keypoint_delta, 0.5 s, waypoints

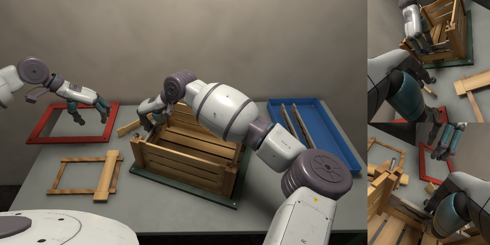R -140 656 624, -1 100 0, -93 0 38, 10, tips 22 41 153, 30 71 155, 5 73 154. L -367 606 632, 0 100 1, -98 0 -19, 58, tips 22 -19 153, 29 -97 155, 5 -97 155. Base. Camera 764, -2 71 71, 100 3 0

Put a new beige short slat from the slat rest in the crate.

R500500500490500504509500496t500507499i500492498m500495500 L523525448504501505497501491t500500500i500500500m500500500 B500500500
